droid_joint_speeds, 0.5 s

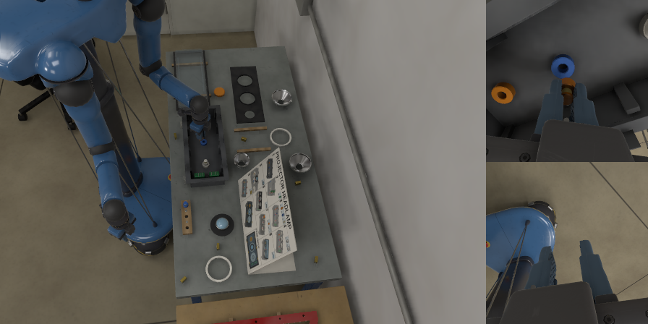R joints 45 -9 119 0 -109 -40, 286 -425 108, 0 0 -100, -8 -100 0, 29. L joints -20 -17 118 0 -101 16, 314 124 72, -1 0 -100, -8 -100 0, 13. Torso joints 784. Base. Camera 840 -771 1587, -17 48 -86, 91 41 6

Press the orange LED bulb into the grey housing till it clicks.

[0.03, 0.04, -0.07, 0.01, 0.01, -0.02, 0.69, -0.06, 0.04, -0.03, -0.01, -0.02, 0.05, 1.00, 0.000, -0.050, 0.116, 0.238]
